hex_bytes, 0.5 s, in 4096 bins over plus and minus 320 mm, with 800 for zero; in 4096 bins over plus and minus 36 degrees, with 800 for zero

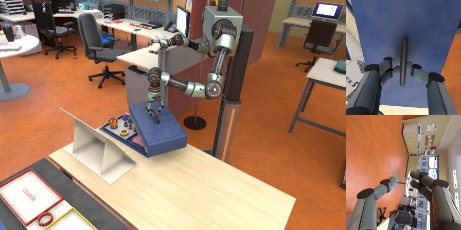R -156 595 1836, -95 31 -4, -31 -95 -2, 28, tips 0 -23 146, 12 22 146, -12 23 147. L -71 752 1159, 1 100 0, 92 -1 38, 8, tips 0 13 144, 12 -12 146, -12 -12 146. Base. Camera 966, 2 55 84, 100 -4 0

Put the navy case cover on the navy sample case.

7FE7FF800800800800C69800800800800800800800800800A4C6528147FF7F42C6FFF800800800800800800800800800800800800
